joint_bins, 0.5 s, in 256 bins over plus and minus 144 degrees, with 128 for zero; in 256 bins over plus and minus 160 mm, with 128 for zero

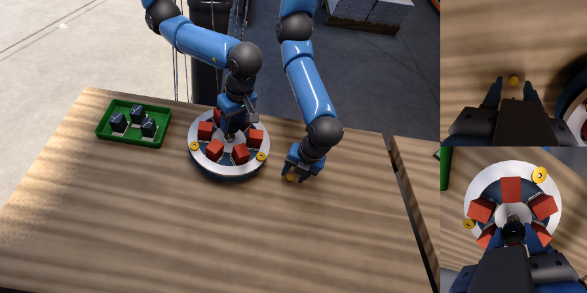R joints -39 13 92 0 -105 -168, 418 60 146, 0 0 -100, -46 89 0, 46. L joints 6 16 68 0 -84 -34, 528 261 39, 0 0 -100, -48 -88 -1, 46. Torso joints 823. Base. Camera 838 -37 673, -54 9 -83, 4 100 8

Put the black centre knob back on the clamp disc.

128 128 125 128 131 128 97 128 128 128 128 128 128 125 128 128 128 128
